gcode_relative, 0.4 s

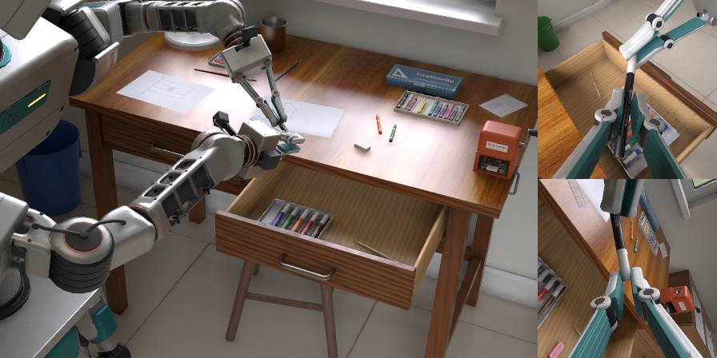R 580 384 879, 20 91 -36, 29 30 91, 10. L 511 452 891, 70 -45 -55, -68 -67 -31, 10. Camera 1147 -1016 1823, -33 75 -57, 91 42 2

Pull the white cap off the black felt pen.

T1 G91 G1 X12.5 Y-11.7 Z-0.1 A0.0 B0.0 C0.0 S0.0
T2 G91 G1 X-9.1 Y8.7 Z-0.5 A0.0 B0.0 C0.0 S0.0
